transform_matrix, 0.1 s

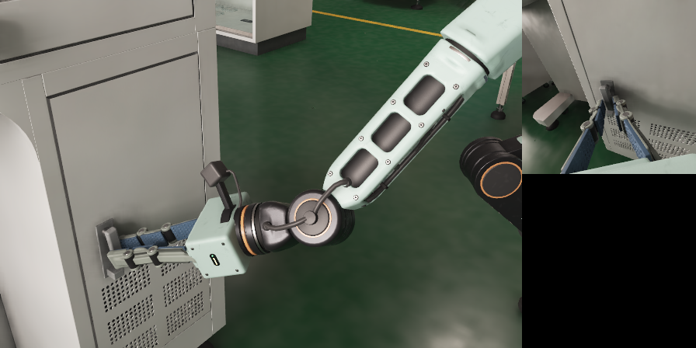R 830 130 417, 88 -32 -36, -31 -95 9, 18. Camera 702 740 875, -8 -87 -49, -100 8 1
matrix: 0.371 -0.310 0.875 0.830 -0.036 -0.947 -0.320 0.130 0.928 0.087 -0.362 0.417; gripper: 0.018

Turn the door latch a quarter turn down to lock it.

matrix: 0.351 -0.328 0.877 0.832 -0.073 -0.943 -0.324 0.130 0.933 0.049 -0.355 0.418; gripper: 0.013
